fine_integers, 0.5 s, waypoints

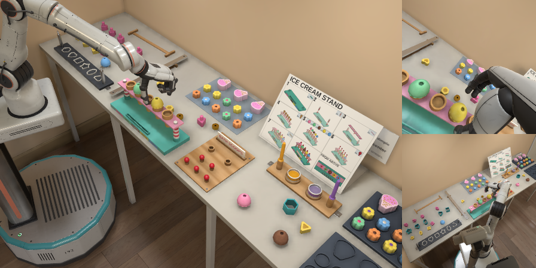R 565 -305 192, -2 2 -100, 96 27 -1, 84, tips 21 13 177, 34 119 178, 10 119 178, -14 57 94, -31 55 85. Base. Camera 189 -1514 1204, 30 64 -70, 90 -43 0
56457,-30546,19212,-18834,-24790,-67,8382,2137,1348,17668,3396,11864,17813,950,11857,17778,-1377,5746,9399,-3059,5534,8461,0,0,0

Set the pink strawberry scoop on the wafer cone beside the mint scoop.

56463,-30451,19250,-18826,-24790,-67,8421,2150,1275,17668,3392,11857,17810,946,11876,17781,-1379,5752,9419,-3037,5534,8464,240,-2572,-1
